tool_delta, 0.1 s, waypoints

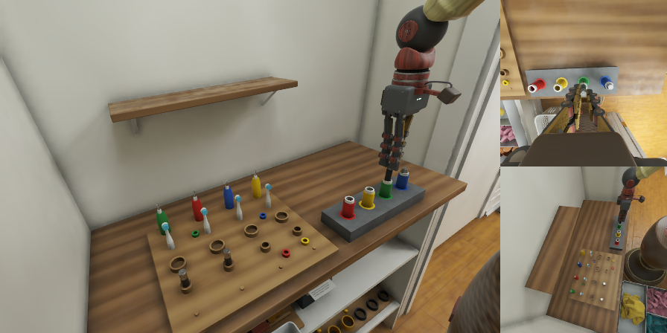R 330 288 531, 1 100 -1, 87 0 50, 12. Base. Camera 432, -3 47 88, 100 7 0

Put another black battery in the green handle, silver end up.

R500501511500500501488 B500500500
